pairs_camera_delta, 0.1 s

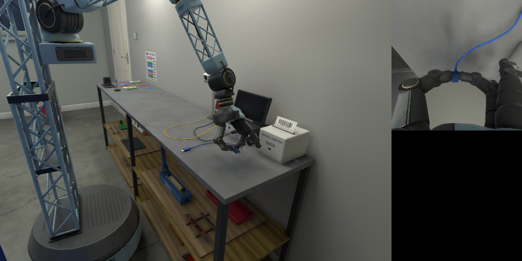R 156 74 888, 20 98 9, 89 -22 40, 10, tips 0 -20 158, 30 102 174, 0 14 160, -30 95 176. Camera 480, 2 -92 -38

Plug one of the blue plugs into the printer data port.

position x=+17 y=+1 z=+5 rotation rx=+0.5 ry=-15.5 rz=-6.7 grip=-10 thumb thumb_x=+0 thumb_y=+16 thumb_z=-9 index index_x=+0 index_y=+0 index_z=-1 middle middle_x=+0 middle_y=-24 middle_z=-15 ring ring_x=+0 ring_y=+0 ring_z=+0
